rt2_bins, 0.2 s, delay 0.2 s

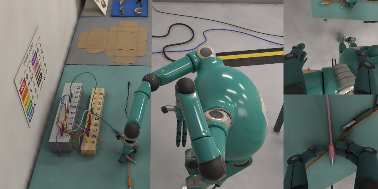R 459 193 7, 12 -9 -99, -55 -83 1, 22, tips 0 -20 129, 12 20 131, -12 19 131. L 224 291 350, 0 0 -100, 0 -100 0, 126, tips 0 75 145, 12 -74 147, -12 -74 147. Base. Camera 344 1255 1449, 3 -73 -69, -100 -4 0

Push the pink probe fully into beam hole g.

0 127 128 127 128 128 128 228 128 130 128 128 126 128 128 126 128 128 128 128 128 128 128 0 128 128 128 128 128 128 128 128 128 128 128 128
